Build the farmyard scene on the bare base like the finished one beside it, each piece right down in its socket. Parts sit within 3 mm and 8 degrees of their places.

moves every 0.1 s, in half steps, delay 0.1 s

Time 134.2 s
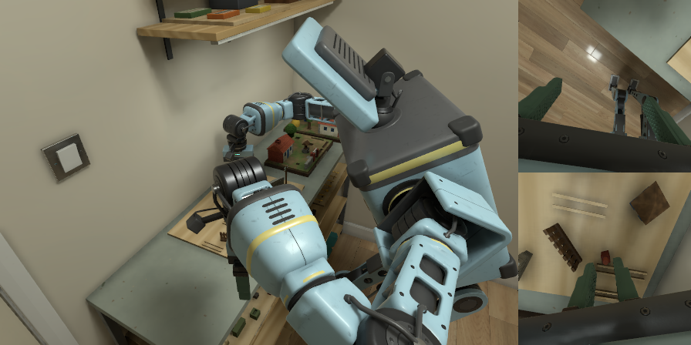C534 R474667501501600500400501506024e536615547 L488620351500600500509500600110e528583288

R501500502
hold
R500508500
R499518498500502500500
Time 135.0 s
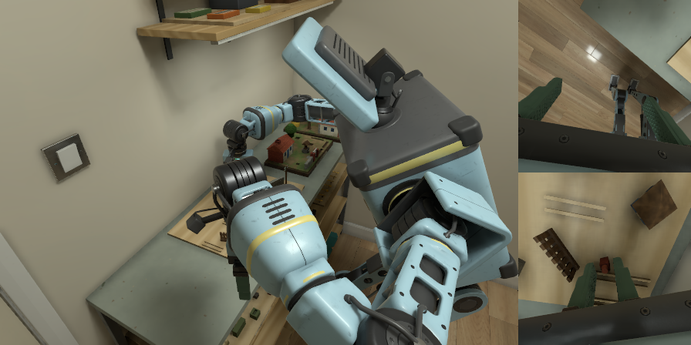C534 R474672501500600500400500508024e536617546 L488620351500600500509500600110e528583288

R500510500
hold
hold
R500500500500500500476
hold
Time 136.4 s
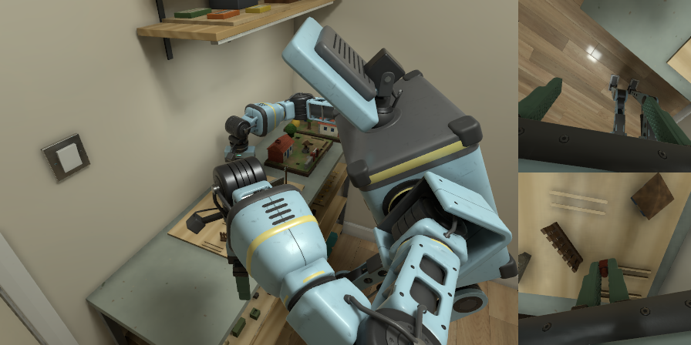C534 R476667504500600500401500511011e539615549 L487620351500600500509500600110e528583288

R557450560500518500500
R556450562500520498500
R558450563500520498500
R559450561500520500500
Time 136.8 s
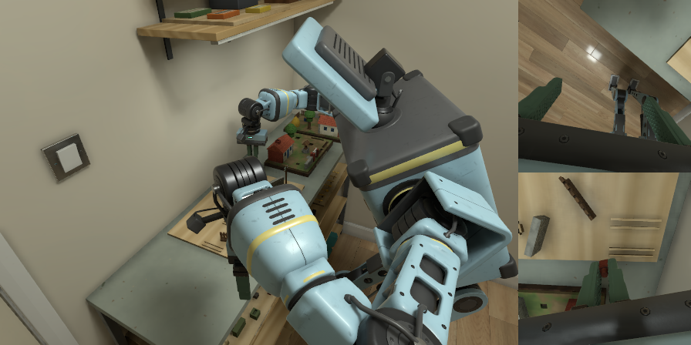C534 R488656517499600500403499525011e553609557 L488620351500600500509500600110e528583288

R559450561498518500500
R558450563499518498500
R558456564500520498500
R558474563500520498500
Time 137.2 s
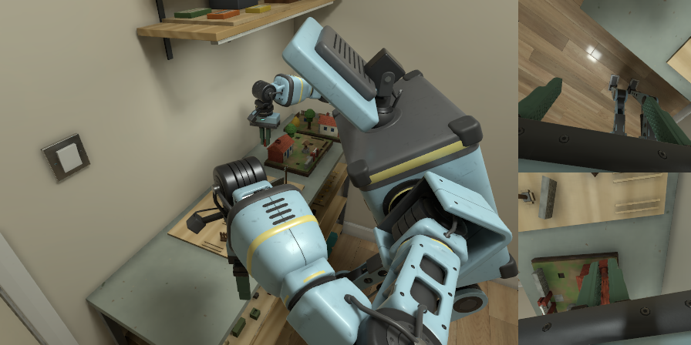C534 R501645530499600500408500539011e570604563 L488620351500600500509500600110e528583288

R555494558500518498500
R538516539500512500500
R516528519
R503522505
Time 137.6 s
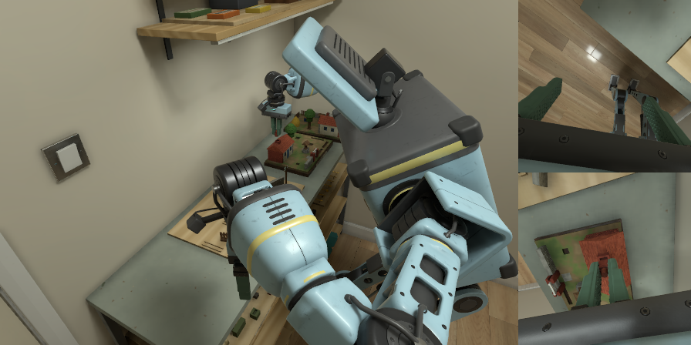C534 R512643542500600500413500550011e585601564 L488620351500600500509500600110e528583288

R500508500
hold
hold
R502502500
R502506500
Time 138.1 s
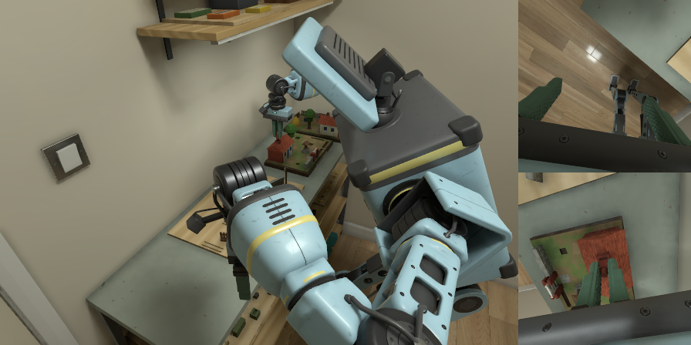C534 R513645542500600500414500550011e586601564 L488620351500600500509500600110e528583288

R502508500
R500508500
R500510500
R500510500
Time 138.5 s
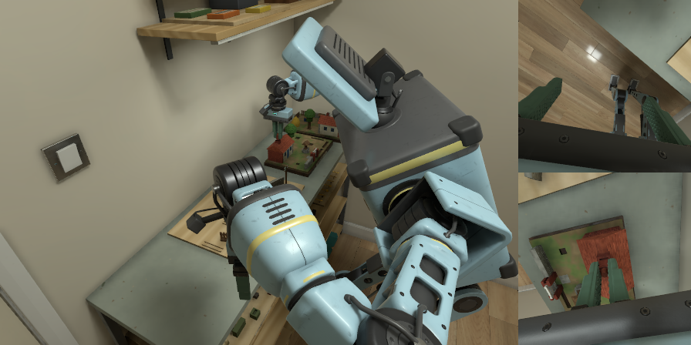C534 R513647542500600500413500550011e586601564 L488620351500600500509500600110e528583288

R500510500
R500510500
hold
hold
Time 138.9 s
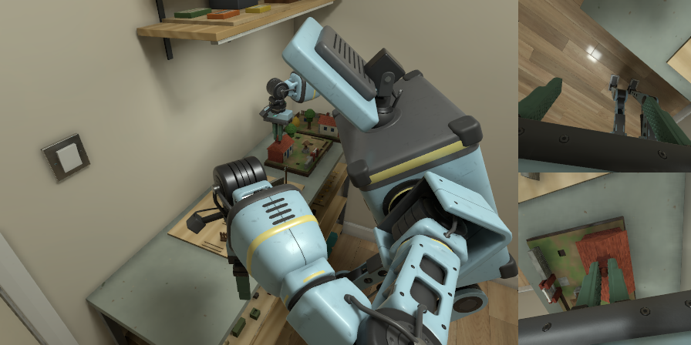C534 R513649542500600500413500550011e587601564 L488620351500600500509500600110e528583288

R500502500500500500510
R500502500500500500509
hold
hold
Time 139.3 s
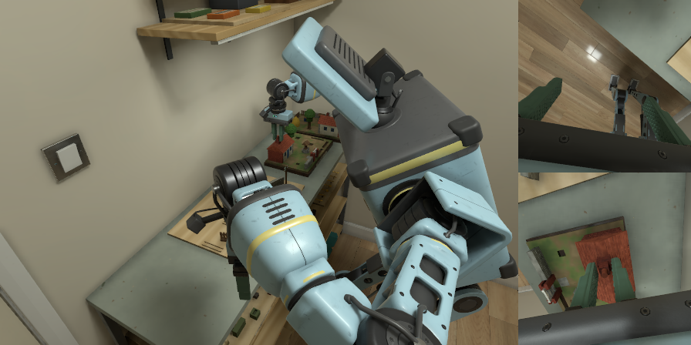C534 R513649542500600500413500550020e587601564 L488620351500600500509500600110e528583288

hold
R500494500
R500486500
R500474500
R499464498
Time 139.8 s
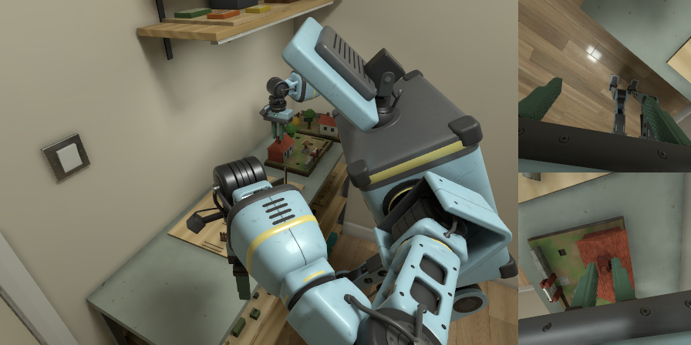C534 R513647542500600500413500550020e587601564 L488620351500600500509500600110e528583288

R491454485500494500500
R481454468500486500500
R469488444500478500500
R461524426500470500500e433508495
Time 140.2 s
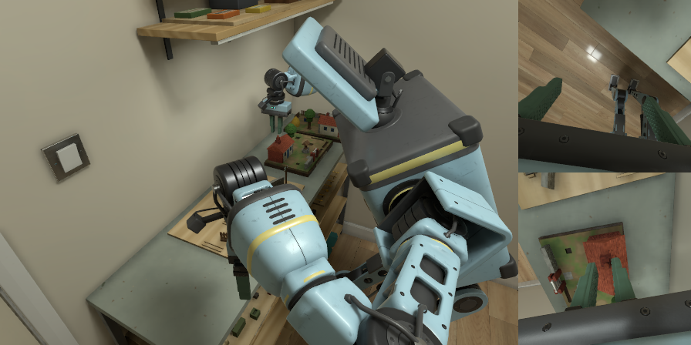C534 R510638538499600500410499544020e582601564 L488620351500600500509500600110e528583288

R458544421500468498500
R456548421500468500500
R458552421500468500500
R458550423500468500500
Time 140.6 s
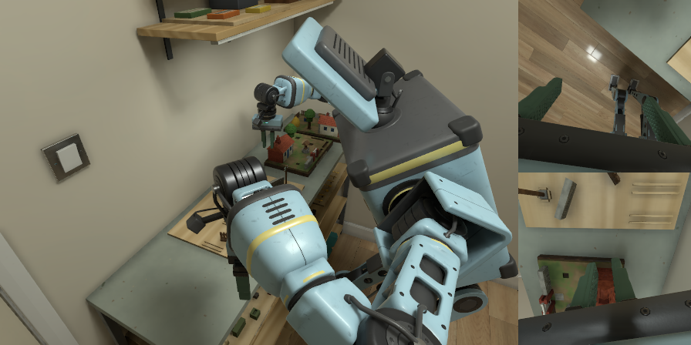C534 R501648520500600500402500521020e567604562 L488620351500600500509500600110e528583288

R458550423500468500500
R458550423500468502500
R461546428500470502500
R464542431500474500500
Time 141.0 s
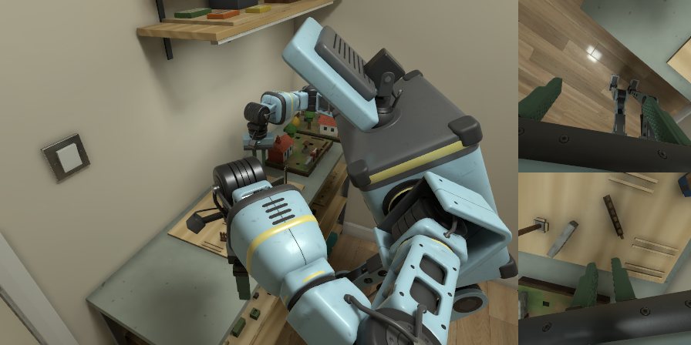C534 R492658504500600500400500497020e550610556 L488620351500600500509500600110e528583288

R471536443500478500500e447516466
R478524463500484500500
R488512482
hold
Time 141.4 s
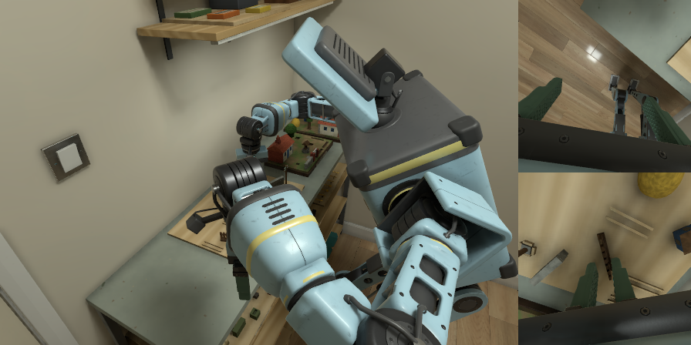C534 R486665493501600501402501482020e539614549 L488620351500600500509500600110e528583288

hold
hold
R500512500
R500526500
R502528500
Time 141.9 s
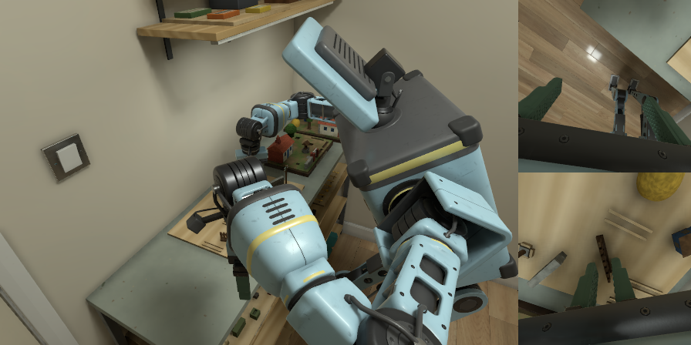C534 R486666493500600500402500483020e538615549 L488620351500600500509500600110e528583288

R502522500
R500516500
R500512500
R500508500
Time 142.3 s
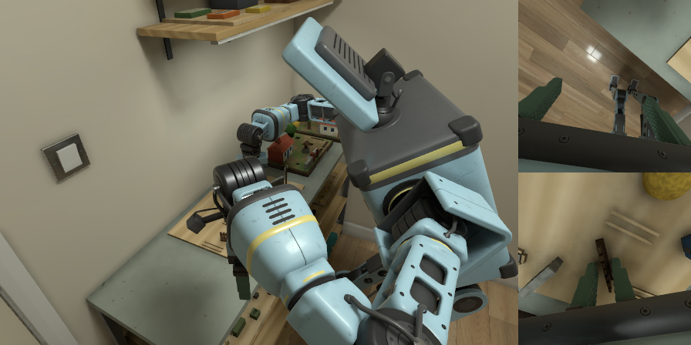C534 R486671493500600500402500483020e539617548 L488620351500600500509500600110e528583288

hold
hold
R500498500500498502480
hold
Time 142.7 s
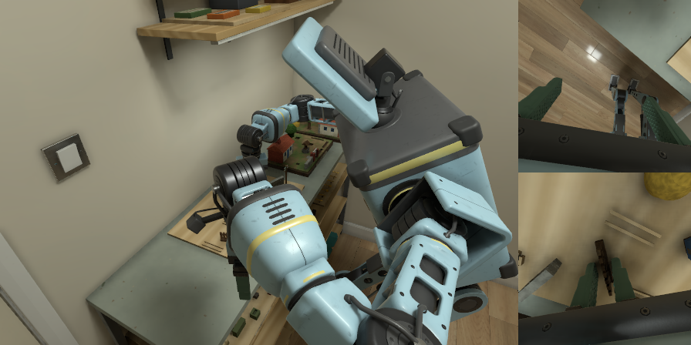C534 R486672493500600500402500483020e539618548 L488620351500600500509500600110e528583288

R500500500500500500500
hold
hold
hold
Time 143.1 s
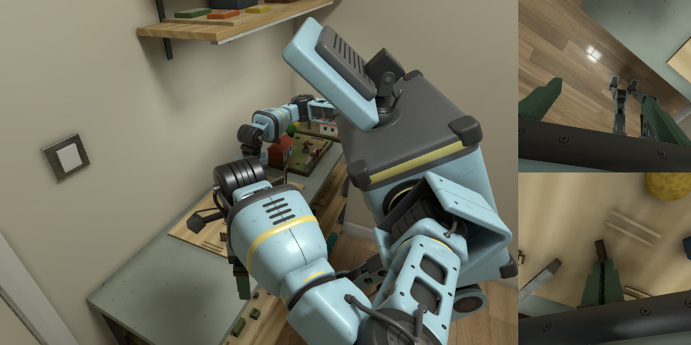C534 R486672493500600500402500482003e539618548 L488620351500600500509500600110e528583288

R501476502
R508452510500498500500
R527440532500492500500
R548440556500486500500
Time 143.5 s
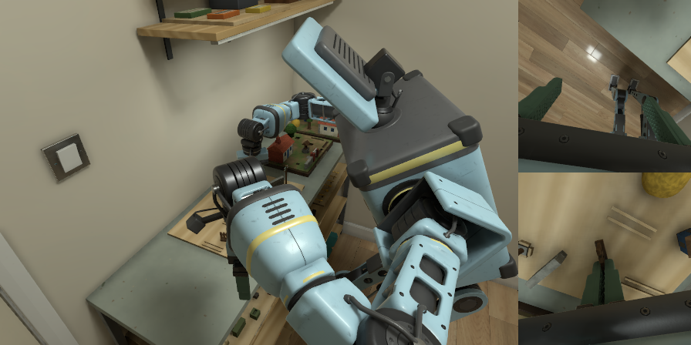C534 R488666494500600500402500481003e540616549 L487620351500600500509500600110e528583288

R557438568500482500500
R558438571500480500500
R558438571500480498500
R558438571500482498500
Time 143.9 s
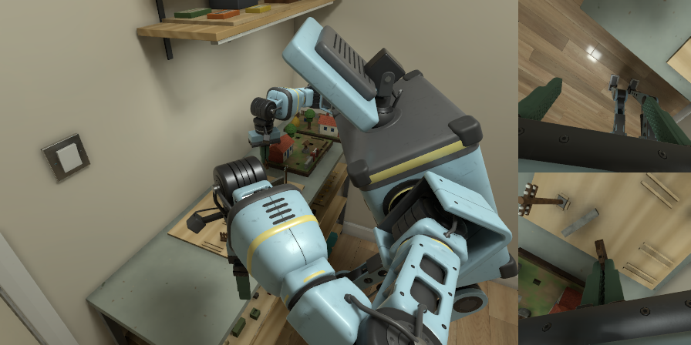C534 R500652509499600500405499467003e555608558 L488620351500600500509500600110e528583288

R558438571499482498500
R557440568499482498500
R556438570500482500500
R558444571500480500500
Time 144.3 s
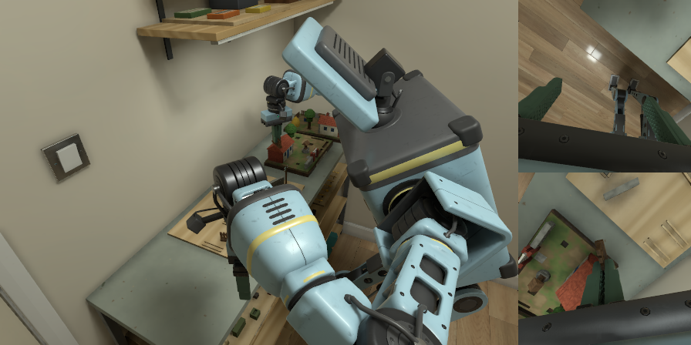C534 R512639524500600500411500454003e574602563 L488620351500600500509500600110e528583288

R562476574500480500500
R564510579500480498500
R566534579500480498500e602490487
R565546577500478500500e600494480
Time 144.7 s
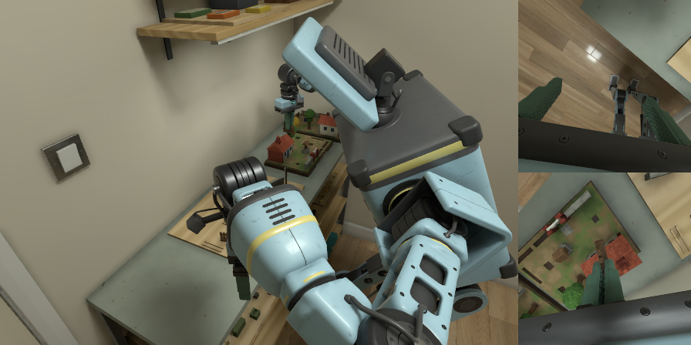C534 R526636541500600500419500442003e595598564 L488620351500600500509500600110e528583288

R563548576502478500500e593494476
R563548576502480500500e581492473
R563548576500480500500e571494473
R563548576500480500500
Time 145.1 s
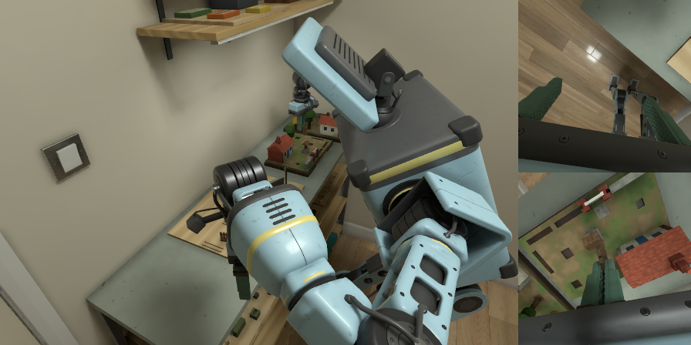C534 R540646557500600500429500430003e615596559 L488620351500600500509500600110e528583288

R563546576502480500500
R563548574502478500500
R562546574500478500500e532498481
R559542569500480500500e524506486
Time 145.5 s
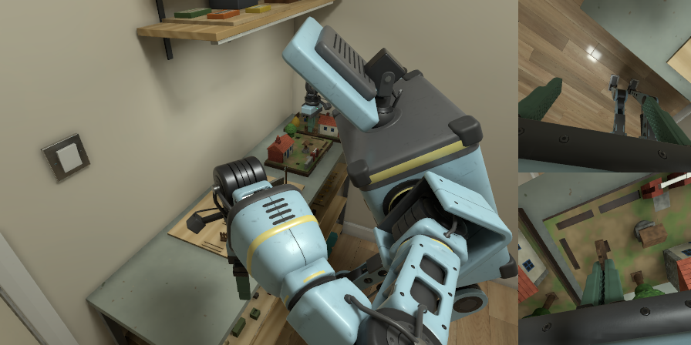C534 R554657574499600500441499419003e627595553 L488620351500600500509500600110e528583288

R546534555502486500500e515506491
R533524540502490499500e510502494
R516512519500494498500
hold
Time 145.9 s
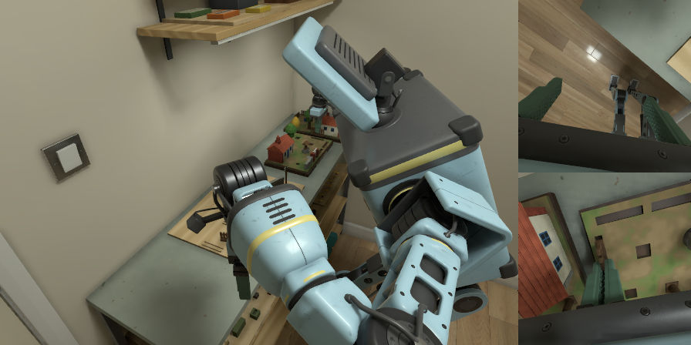C534 R563663585500600500449500414003e630596551 L488620351500600500509500600110e528583288

hold
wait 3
R498502500
R498506500
R500512500
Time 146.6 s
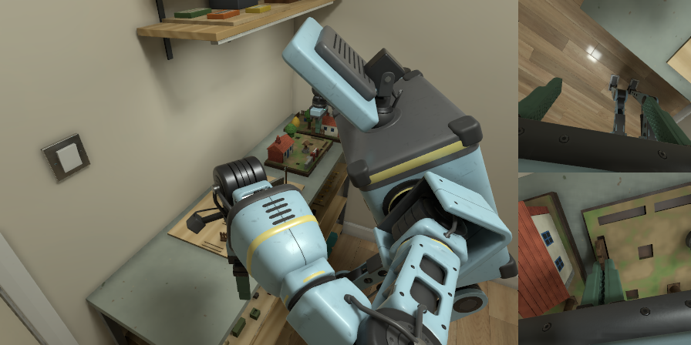C534 R563663585500600500449500414003e630596551 L488620351500600500509500600110e528583288

R500518500
R500520500
R500518500
R500514500
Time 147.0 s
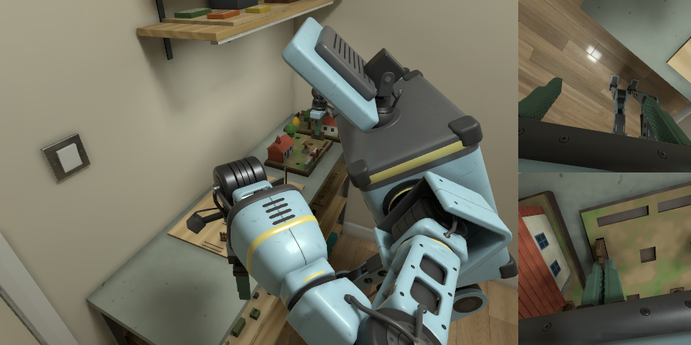C534 R563667585500600500449500414003e630596551 L488620351500600500509500600110e528583288

R500512498
R500512500
R500510500
R500506500
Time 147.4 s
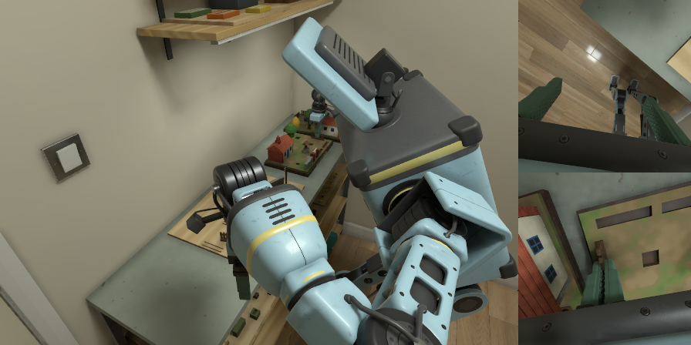C534 R563670585500600500449500414003e629596552 L488620351500600500509500600110e528583288

hold
R500502500500500500500
hold
R500502500500500500510
hold
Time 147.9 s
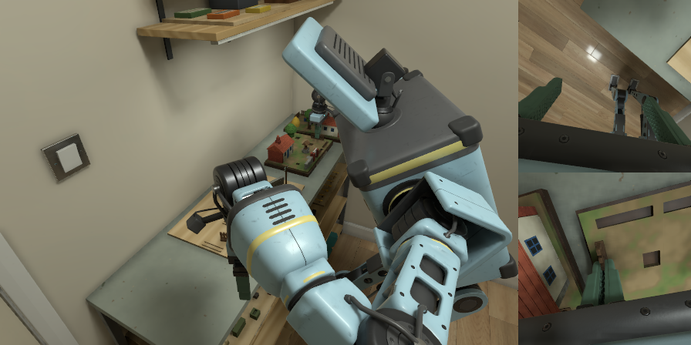C534 R563670585500600500449500414003e629596552 L488620351500600500509500600110e528583288

hold
hold
hold
R500494500
R500486500
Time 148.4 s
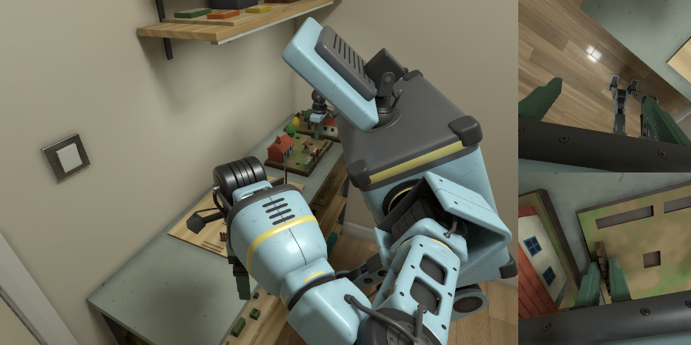C534 R563671585500600500449500414013e629596552 L488620351500600500509500600110e528583288

R502472500e507502496
R500458500e507500496
R494442492500496500500e507498496
R489434481500490500500
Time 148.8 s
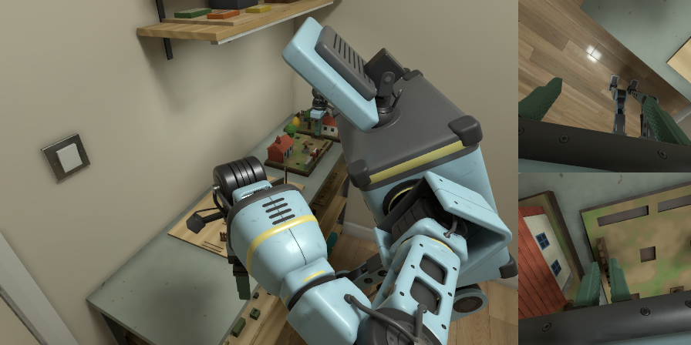C534 R563665585500600500449500414013e630596551 L488620351500600500509500600110e528583288

R476450457500478500500
R465472437498468500503
R459484427498464500500
R459488425500464500500e483506510
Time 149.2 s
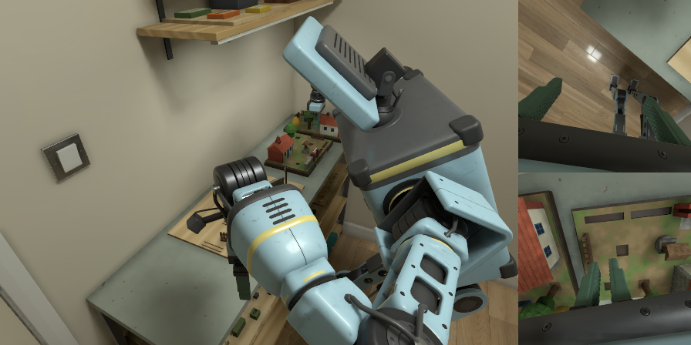C534 R558654576500600500463500407016e630594551 L488620351500600500509500600110e528583288

R459490425500464500500e480512513
R459490427500464500500
R459490427498464500500
R459490425498464500503
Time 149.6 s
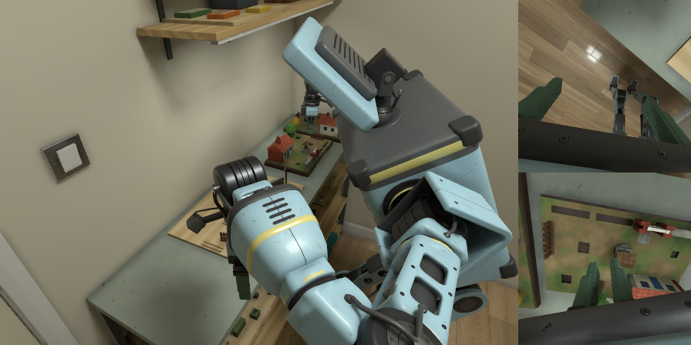C534 R549651560500600501490501401016e626595554 L488620351500600500509500600110e528583288

R459490425500464500500
R459490425500462500500
R461490426498462500500e440514524
R461490426498464501500e437514521
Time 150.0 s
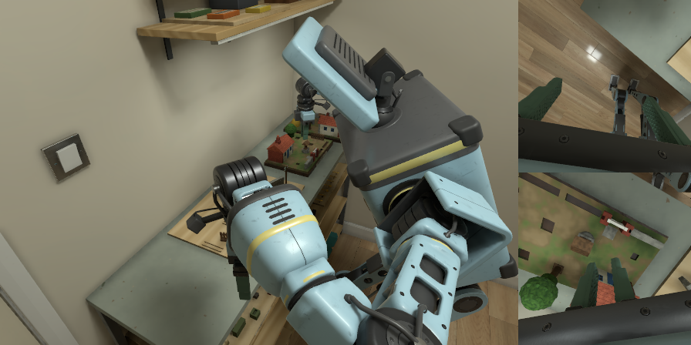C534 R540649543500600501518501402019e615596558 L488620351500600500509500600110e528583288

R461488426500464502500e429510519
R462490424500464500500e417512518
R462488424498464500500
R462490424498462500500
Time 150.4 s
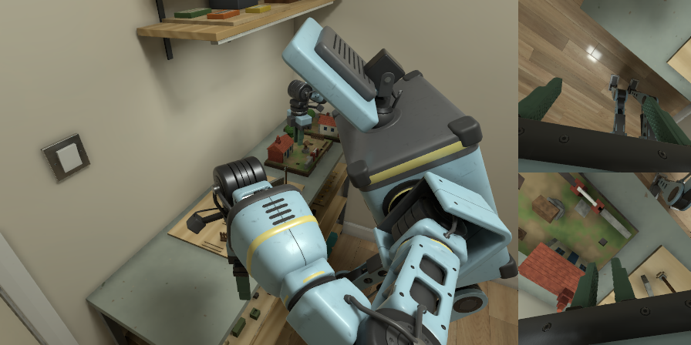C534 R532647527500600500544501410019e600599563 L488620351500600500509500600110e527583288

R466490425500464500500
R466490423500464500500
R467490421500464500500
R469490422500464500500e397504484
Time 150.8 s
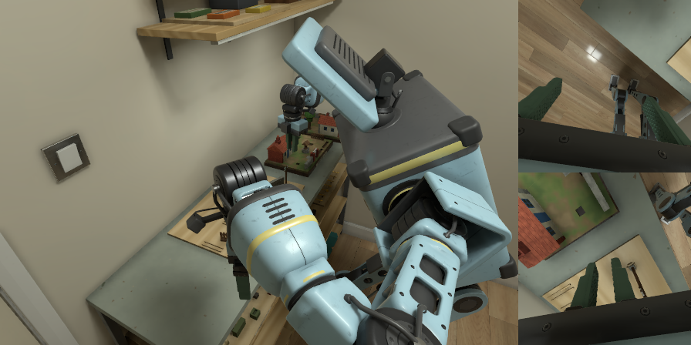C534 R524645511500600500567500426019e578602564 L488620351500600500509500600110e527583288

R474494423500464500500e403500477
R480500427498466500500e414502474
R488510443498476500500
R494516466500486500500
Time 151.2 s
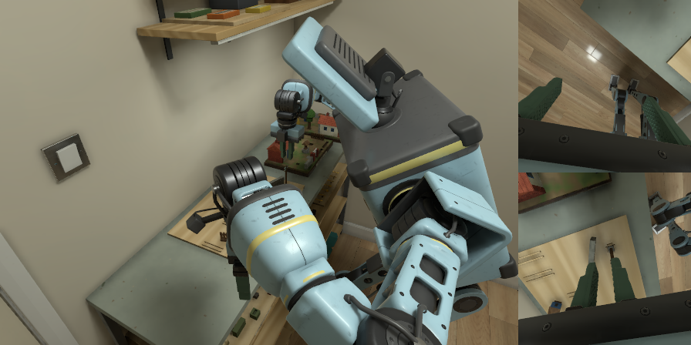C534 R518644494500600500585500447019e556603559 L488620351500600500509500600110e528583288

R498512485
hold
R500502500
hold
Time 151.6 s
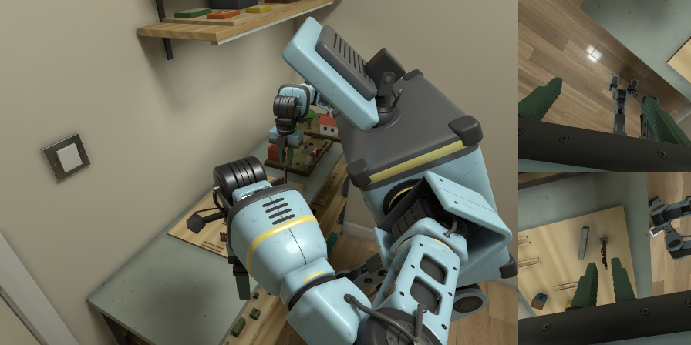C534 R517646489500600500588500453019e551604557 L488620351500600500510500600110e528583288

R500504500500498500500
R501518502
R503536503
R503552503
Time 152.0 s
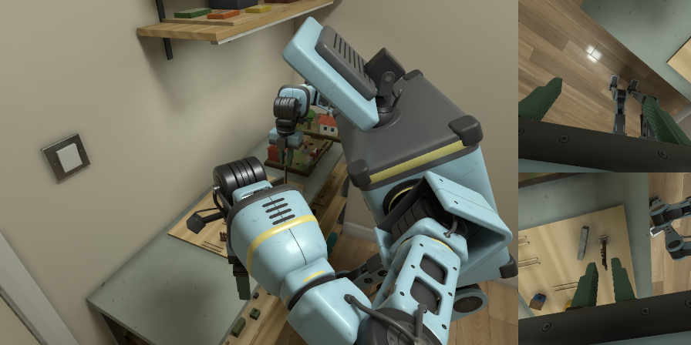C534 R517648489500600500588500453019e551605557 L488620351500600500509500600110e528583288

R501560502
R500564502
R500560500
R500544498
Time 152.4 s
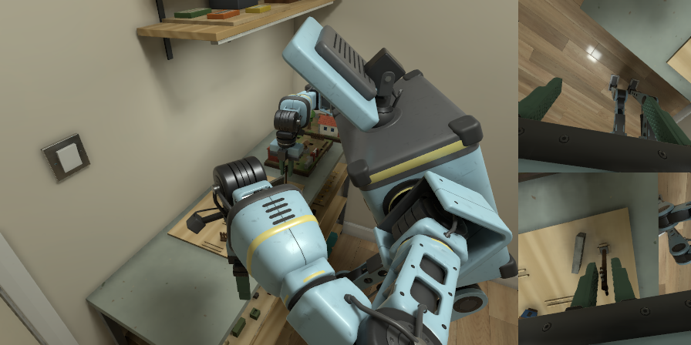C534 R518660490501600500588500453019e553610557 L488620351500600500509500600110e528583288

R500528500500500502500
R500514500
hold
hold
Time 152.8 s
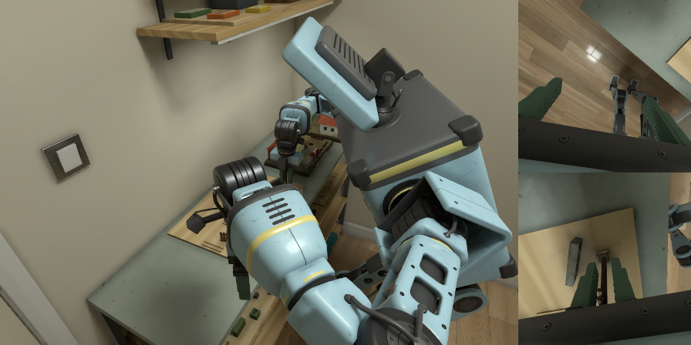C534 R518667490500600500588500453019e554613557 L488620351500600500509500600110e528583288

R500498500500500500481
hold
R500500500
hold
hold
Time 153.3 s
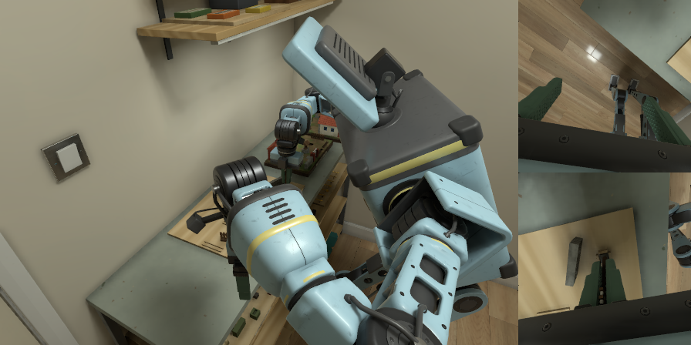C534 R518667490500600500588500453006e554613557 L488620351500600500509500600110e528583288

hold
R501476502
R502450509
R503430530
R507428551500502500500
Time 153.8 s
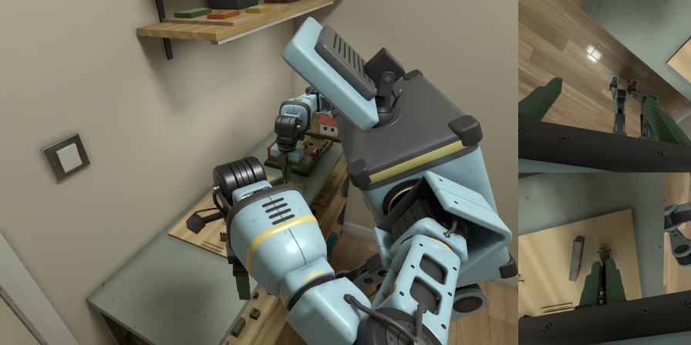C534 R518662490500600500588500453006e555610558 L488620351500600500509500600110e528583288

R516452572
R526484589500504500500
R535512596
R540528595500502498500
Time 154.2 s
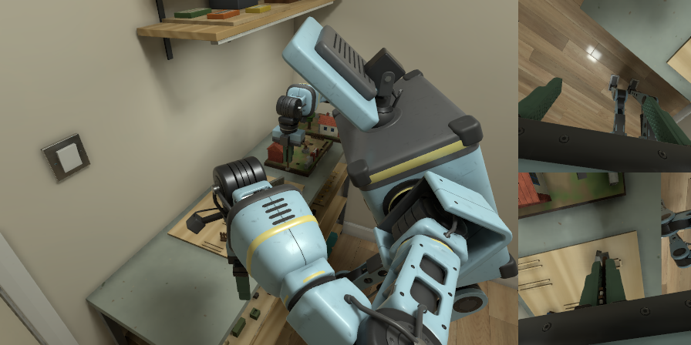C534 R521652505499600500588500452006e572604563 L488620351500600500509500600110e528583288

R543534590500504498500
R540532585e601478493
R531526566e574490492
R521520540e543494493
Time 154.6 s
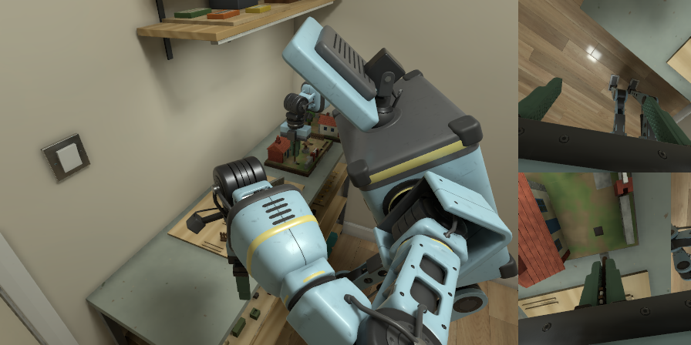C534 R530658525500600500586500450006e597599563 L488620351500600500509500600110e528583288

R509512521
R503506505500502500500
hold
hold
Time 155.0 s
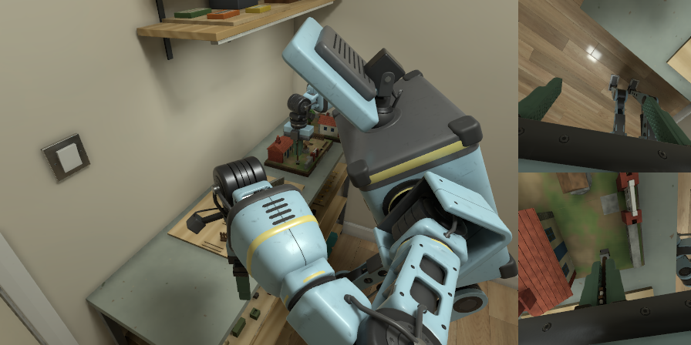C534 R533661530500600500586500449006e603598562 L488620351500600500509500600110e528583288

R500500500
hold
R502502500
R504504501
R504508501
R502510500
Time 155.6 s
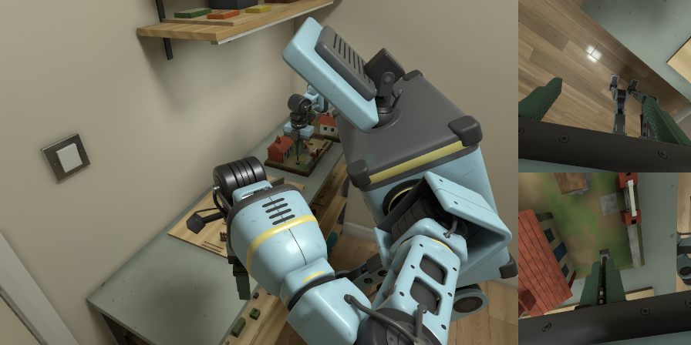C534 R533661531500600500586500449006e603598562 L488620351500600500509500600110e528583288

R500512500
R500512500
R500510500
R500512500500498500500
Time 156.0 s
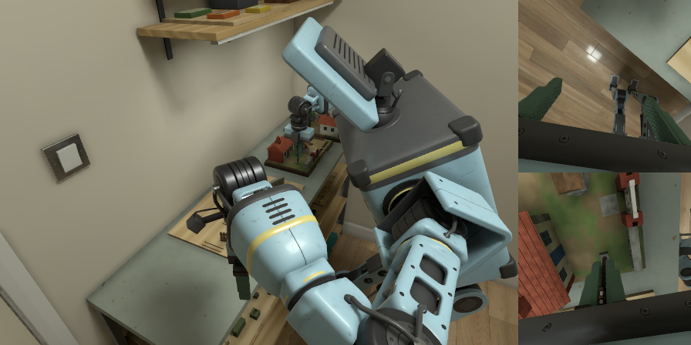C534 R533664531500600500586500449006e603598562 L488620351500600500509500600110e528583288

R500510500
hold
hold
R500500500
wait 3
R500500500500500500510
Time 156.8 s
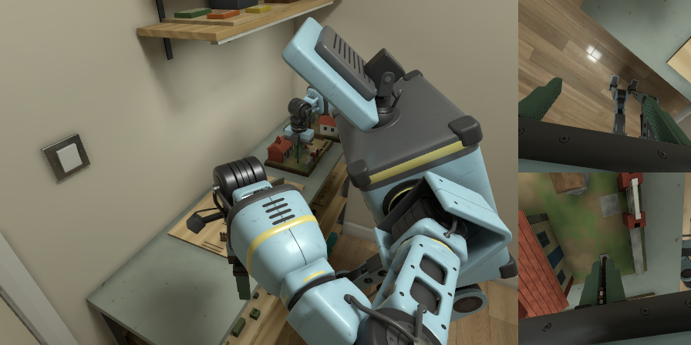C534 R533665531500600500586500450006e603598562 L488620351500600500509500600110e528583288

R500500500500500500509
hold
hold
R500498500
